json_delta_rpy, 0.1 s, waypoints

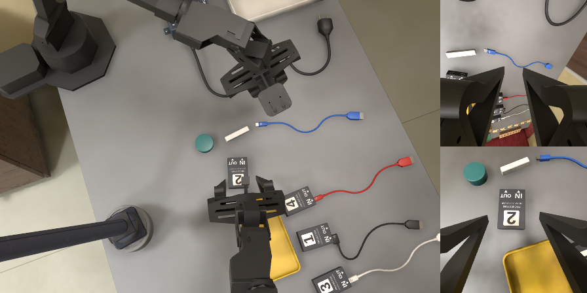R 260 -34 55, 24 56 -80, 93 -38 2, 66. L 401 96 143, 28 -22 -93, 95 -7 30, 24. Camera 153 -141 920, 12 22 -97, 88 -48 0

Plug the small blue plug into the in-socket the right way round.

{"right": {"position": {"x": 0.1, "y": -0.4, "z": 0.8}, "rotation": {"roll": 0.3, "pitch": 0.3, "yaw": -0.4}}, "left": {"position": {"x": -1.0, "y": -7.3, "z": -20.8}, "rotation": {"roll": 2.4, "pitch": 7.4, "yaw": 14.4}}}
